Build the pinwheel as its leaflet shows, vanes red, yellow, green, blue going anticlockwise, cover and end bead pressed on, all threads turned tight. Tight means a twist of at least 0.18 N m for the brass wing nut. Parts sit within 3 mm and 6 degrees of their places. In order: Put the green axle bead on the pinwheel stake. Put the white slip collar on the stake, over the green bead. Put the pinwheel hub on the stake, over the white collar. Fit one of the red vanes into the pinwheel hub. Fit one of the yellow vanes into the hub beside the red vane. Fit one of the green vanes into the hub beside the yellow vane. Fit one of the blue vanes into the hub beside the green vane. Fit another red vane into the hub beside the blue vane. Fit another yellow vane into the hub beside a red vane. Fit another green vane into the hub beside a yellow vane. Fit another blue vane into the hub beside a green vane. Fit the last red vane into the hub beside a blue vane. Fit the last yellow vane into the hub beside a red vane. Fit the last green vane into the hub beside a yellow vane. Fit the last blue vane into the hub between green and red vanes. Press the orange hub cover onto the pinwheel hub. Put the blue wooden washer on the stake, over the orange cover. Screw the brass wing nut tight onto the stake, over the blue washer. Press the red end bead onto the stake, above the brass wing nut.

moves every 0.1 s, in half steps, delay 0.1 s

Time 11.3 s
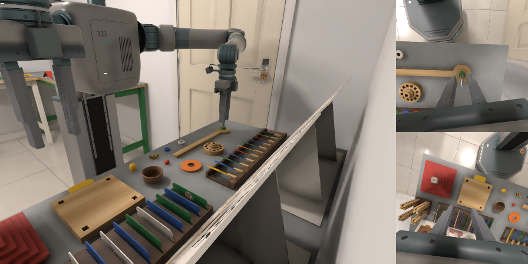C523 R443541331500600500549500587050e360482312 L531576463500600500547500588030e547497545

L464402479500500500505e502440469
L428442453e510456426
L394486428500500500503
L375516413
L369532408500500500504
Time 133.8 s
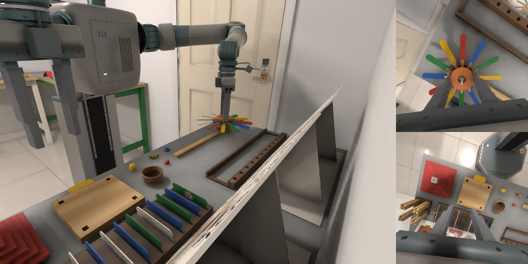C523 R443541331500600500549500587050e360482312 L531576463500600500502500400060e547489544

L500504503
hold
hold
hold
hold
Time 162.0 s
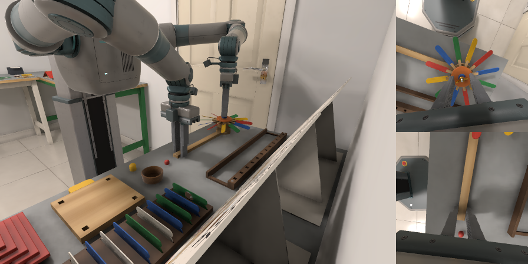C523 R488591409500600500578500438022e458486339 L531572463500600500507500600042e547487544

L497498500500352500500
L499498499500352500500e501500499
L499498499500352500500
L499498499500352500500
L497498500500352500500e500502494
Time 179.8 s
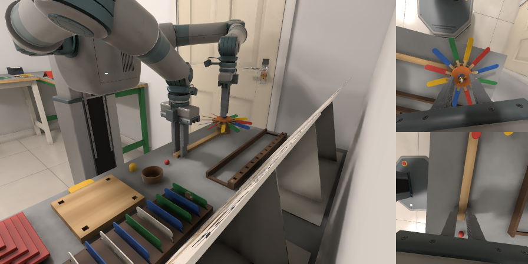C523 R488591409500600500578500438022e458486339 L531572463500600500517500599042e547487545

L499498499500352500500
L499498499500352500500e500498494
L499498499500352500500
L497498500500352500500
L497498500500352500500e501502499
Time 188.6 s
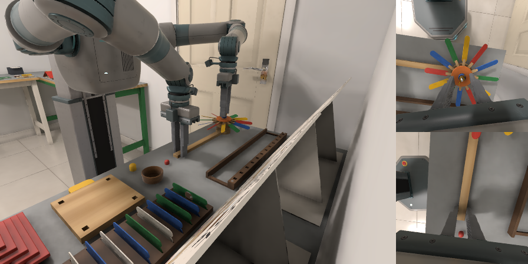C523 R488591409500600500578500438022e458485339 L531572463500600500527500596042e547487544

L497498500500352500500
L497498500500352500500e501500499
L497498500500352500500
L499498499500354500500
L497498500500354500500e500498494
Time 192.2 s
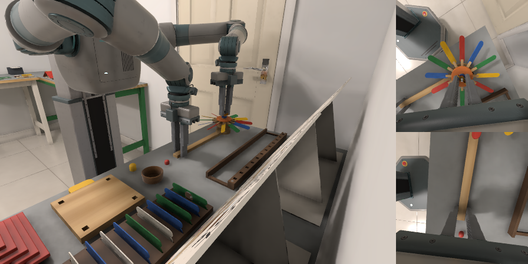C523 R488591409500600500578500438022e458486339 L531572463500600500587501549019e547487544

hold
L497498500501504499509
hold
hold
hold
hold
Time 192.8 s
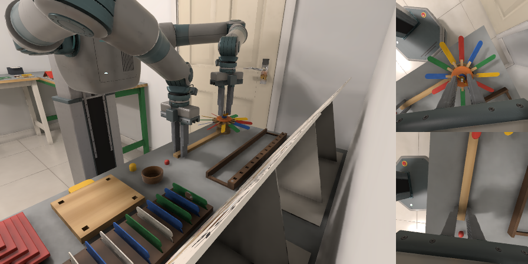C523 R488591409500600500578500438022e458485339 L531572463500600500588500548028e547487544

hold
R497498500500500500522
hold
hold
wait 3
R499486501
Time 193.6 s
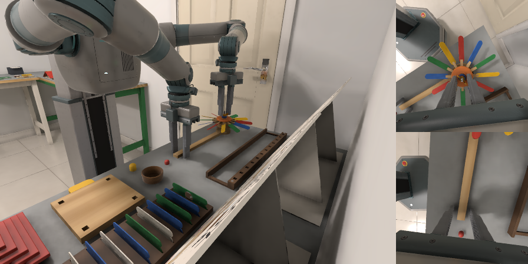C523 R488591409500600500578500438044e458485339 L531572463500600500588500547028e547487544

R499464501
R497432497 L499484499
R491400492 L497460500
R480382472 L487440485e498464484
R464378446e417418456 L464432457e503456453
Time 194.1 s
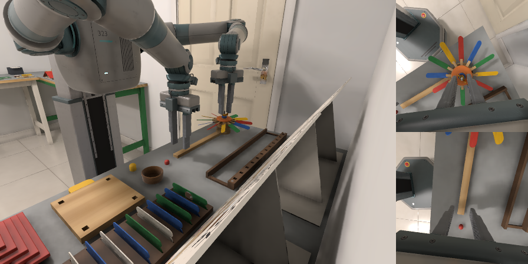C523 R488580408500600500578500438044e456480338 L531569463500600500588500547028e547486544

R447392416500500500503e388430437 L439448425500498500500e507460409
R434414392e366448426 L419476397e512476372
R427432380e350470422 L406502382500496500503e510492346
R423442376e339484425 L401516375e502504333
R420444373e332494433 L399522375e490508329
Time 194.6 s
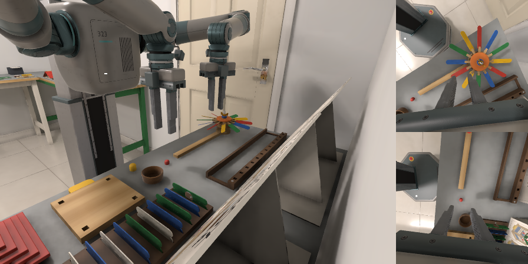C523 R477560390501600500578499438047e433466326 L518562445500600500587500549031e548479526

R420444373e331506445 L399522375500498500500
R420444373e329512455 L399522375497496500500
R421446374499500501503e332518466 L399524375
R423446376e337524476 L399524375497496500503
R424448377e350534486 L400524376
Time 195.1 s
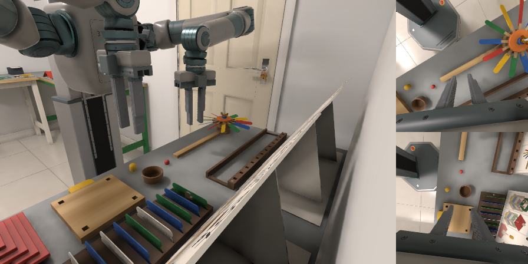C523 R461549363501600500578500438050e397467314 L498567419500600500586500550031e545480491

R433452391e375532494 L401528380
R446464412 L409540387499498501500
R464476443 L426552409
R481486471 L452560443
L477552472
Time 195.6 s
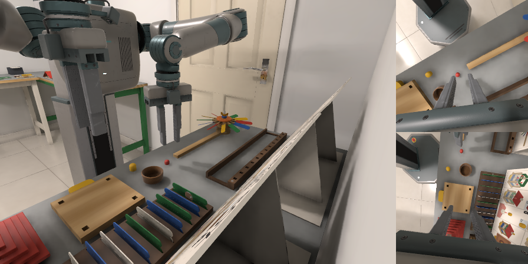C523 R450542344501600501578500438050e372473312 L480575396500600501586500552034e533486462

L491534492
hold
hold
hold
L499498501
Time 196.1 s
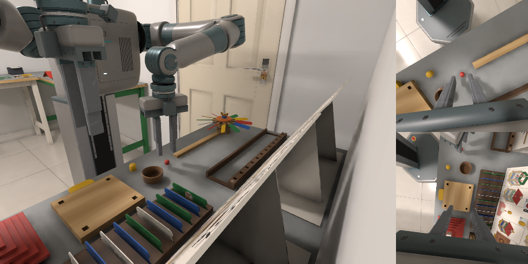C523 R450542343500600500578500438050e371473312 L479581394500600500586500552034e530492458

hold
hold
R501498504
R503496506 L500498506
hold
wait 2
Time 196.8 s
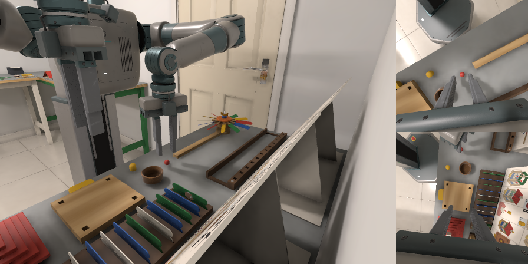C523 R450541344500600500578500438050e371473312 L479581394500600500586500552034e530492458

R499498504 L500498503
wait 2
L500512503
L500534503
L499550501
L499556501
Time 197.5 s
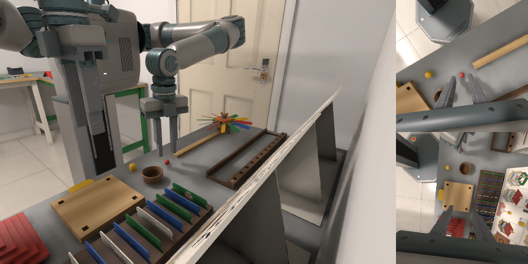C523 R450541344500600500578500438050e371473312 L479583394500600500586500552034e530493458

L499542501
L499526504
hold
L500502503499500499466
hold
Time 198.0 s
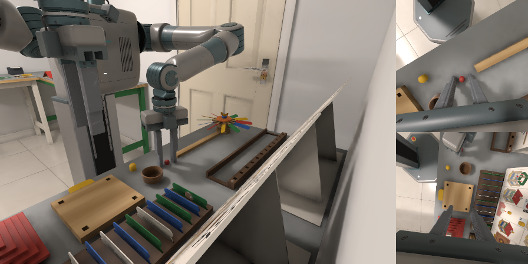C523 R450541344500600500578500438050e371473312 L479591394500600500586500552034e530498457

hold
hold
hold
hold
hold
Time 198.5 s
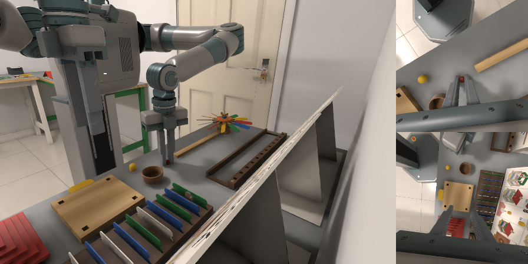C523 R450541344500600500578500438050e371473312 L479591394500600500586500552014e530498457

hold
L500474503
L502448507500498500500
L517416525500496500500
L536400546500494500500
L561410575501492501500
L583432599501488501500e557450611
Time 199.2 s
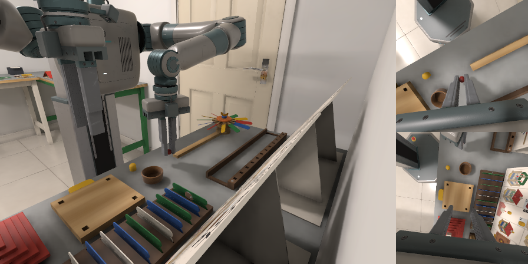C523 R450541344500600500578500438050e371473312 L481580397500600499585500553014e532491461

L596454614501486501500e559462629
L599466620500486500500e558470645
L599472623501486499500e551480649
L600472621501486499500e541480651
L601472623503486500500e533482656
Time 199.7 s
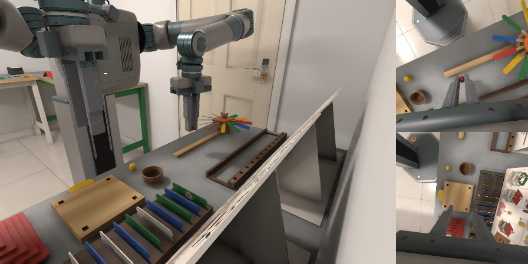C523 R450541344500600500578500438050e371473312 L499570418500600499580501561014e544483488

L601472623503486500500e524488659
L601472623501486501500e513490660
L600472621500486500500e503490658
L599472620501486499500
L591476613501486499500
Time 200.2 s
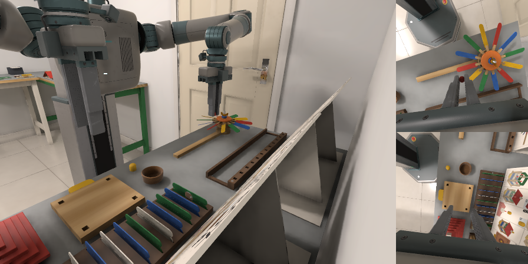C523 R450541344500600500578500438050e371473312 L520564442499600499573501568014e549480521

L572492589
L551510563501492499500
L528516535
hold
L503504506500500500500
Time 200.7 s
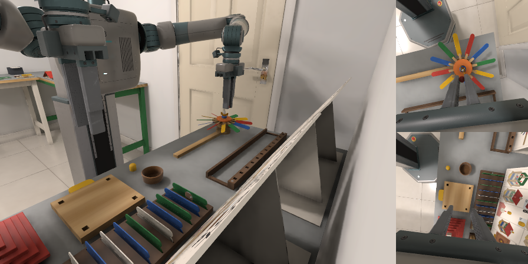C523 R450541344500600500578500438050e371473312 L534563459500600500568500573014e547481542

hold
hold
hold
L492502509
L483504514
R499498501 L479506519
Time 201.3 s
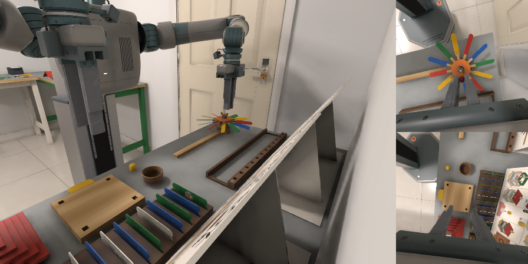C523 R450541344500600500578500438050e371473312 L534564460500600500568500573014e546482543

L481506517
L488508513
L493510507
L497512503
L499512501
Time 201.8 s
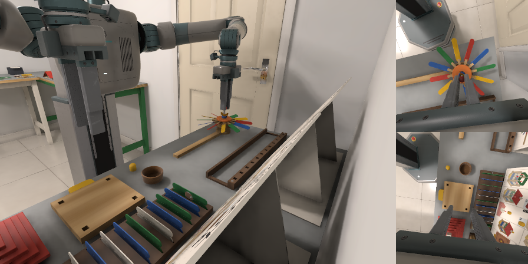C523 R450541344500600500578500438050e371473312 L531566463500600500568500573014e546483545

hold
hold
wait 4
L497500503
hold
hold
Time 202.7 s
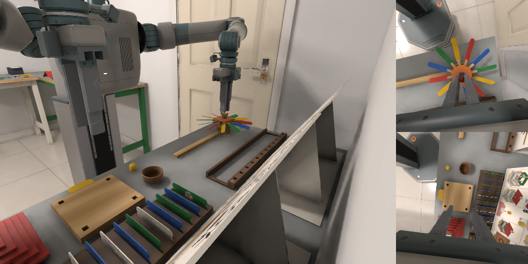C523 R450541344500600500578500438050e371473312 L531568463500600500568500573014e546484545

hold
L499506501e501500496
L499512501e501502493
L499518501
L499522501
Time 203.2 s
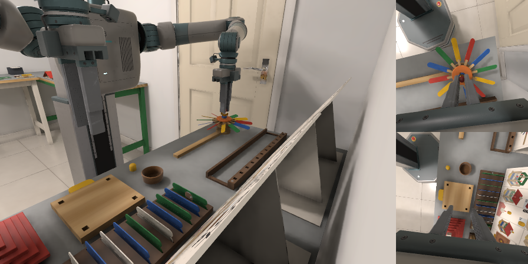C523 R450541344500600500578500438050e371473312 L531568463500600500568500573014e546484545

hold
hold
L497506503
L497496503
L497488503
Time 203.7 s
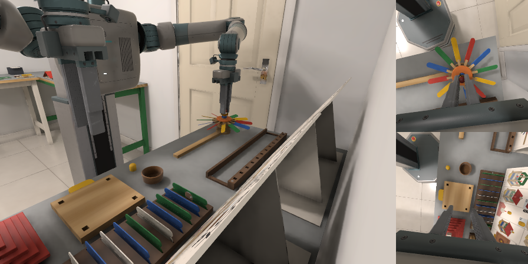C523 R450541344500600500578500438050e371473312 L531569463500600500568500573014e547484544

L497480503
L499480501
hold
hold
hold
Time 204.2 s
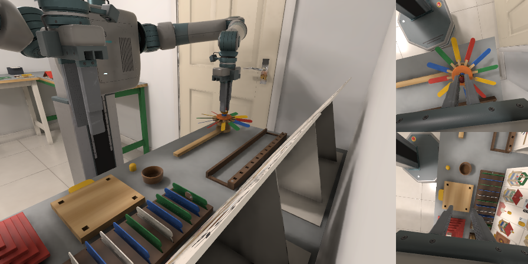C523 R450541344500600500578500438050e371473312 L531567463500600500568500573014e546483545

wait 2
L499506501
L499512501
L499514501
L499508501500500500511
hold
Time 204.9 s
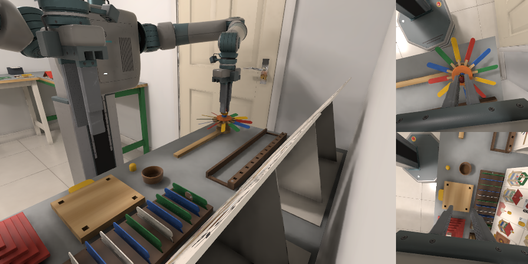C523 R450541344500600500578500438050e371473312 L531569463500600500568500573014e546484545

hold
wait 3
L499494501
L499478501
L497454503500500500505
L494426506e492456509
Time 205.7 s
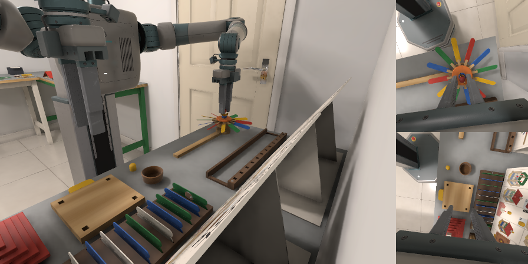C523 R450541344500600500578500438050e371473312 L531568463500600500568500573025e546484544

L488406513500500500523
L474394522
L461392532500500500510
L458408535
L465428530
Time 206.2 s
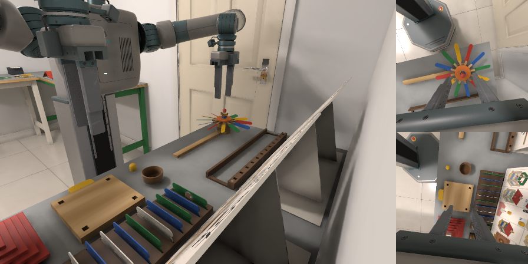C523 R450541344500600500578500438050e371473312 L528551465500600500568500573060e544474548

L476456522
Le494484506
hold
hold
L499498501
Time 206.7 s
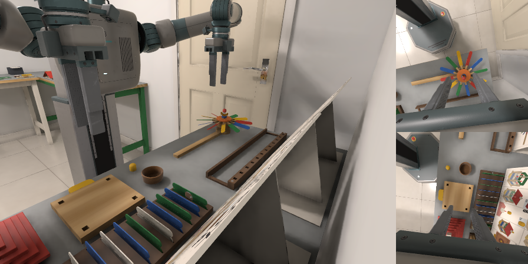C523 R450541344500600500578500438050e371473312 L523541469500600500568500573060e541469552

hold
hold
hold
hold
hold
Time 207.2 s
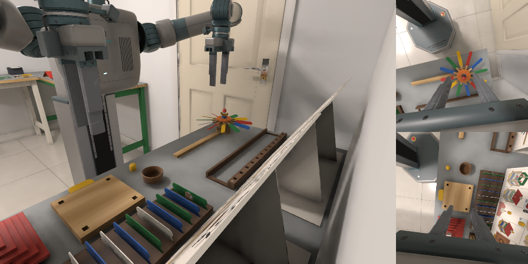C523 R450541344500600500578500438050e371473312 L523541469500600500568500573060e541469552

hold
hold
hold
hold
hold
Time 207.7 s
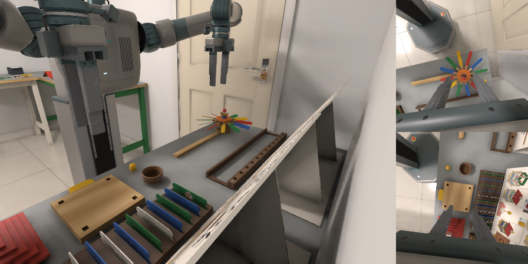C523 R450541344500600500578500438050e371473312 L523541469500600500568500573060e541469552

done
